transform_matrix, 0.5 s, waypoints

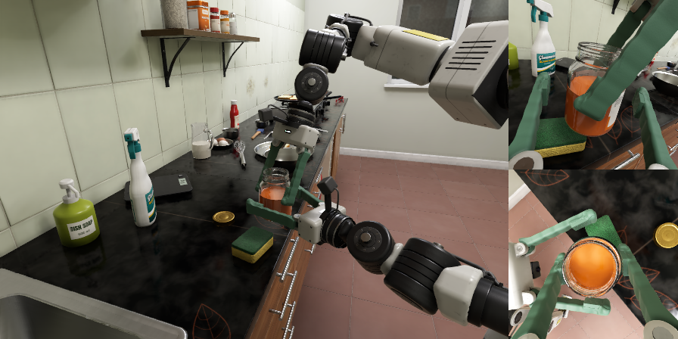R 602 -350 150, 40 14 -91, 34 -94 0, 72. L 602 -353 135, 34 -94 0, -94 -34 0, 124. Camera 844 211 449, -30 -88 -37, -94 33 -1
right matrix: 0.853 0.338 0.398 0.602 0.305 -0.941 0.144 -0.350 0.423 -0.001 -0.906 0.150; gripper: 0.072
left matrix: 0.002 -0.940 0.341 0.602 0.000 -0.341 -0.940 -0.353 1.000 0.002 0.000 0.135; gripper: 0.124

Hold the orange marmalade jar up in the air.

right matrix: 0.853 0.338 0.398 0.601 0.305 -0.941 0.144 -0.350 0.423 -0.001 -0.906 0.152; gripper: 0.062
left matrix: 0.002 -0.940 0.342 0.600 0.000 -0.342 -0.940 -0.355 1.000 0.002 -0.001 0.136; gripper: 0.073
